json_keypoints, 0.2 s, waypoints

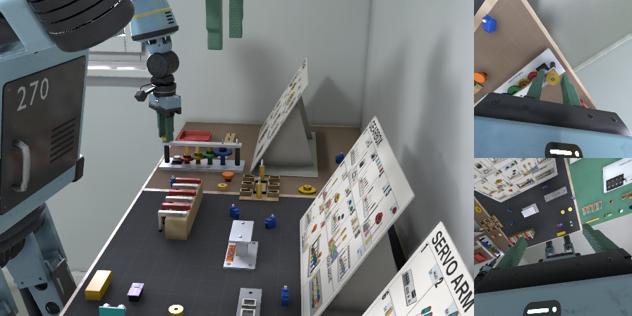R 430 -43 479, 0 0 -100, 0 -100 0, 110. L 83 579 96, -1 1 -100, -75 66 1, 34. Base. Camera 650 -871 600, -22 91 -35, 97 24 0
{"right": {"points": [430.0, -42.6, 598.7, 430.0, 22.3, 478.6, 430.1, -107.7, 478.7]}, "left": {"points": [84.2, 578.5, 215.9, 63.3, 597.0, 96.2, 103.6, 561.5, 95.7]}, "base": [0.0, 0.0, 0.000]}

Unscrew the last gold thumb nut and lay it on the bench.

{"right": {"points": [429.5, -41.8, 597.5, 429.6, 23.2, 477.5, 429.6, -106.8, 477.5]}, "left": {"points": [84.0, 578.2, 216.1, 78.9, 605.5, 96.3, 87.5, 552.6, 95.9]}, "base": [-0.3, -0.2, 0.000]}
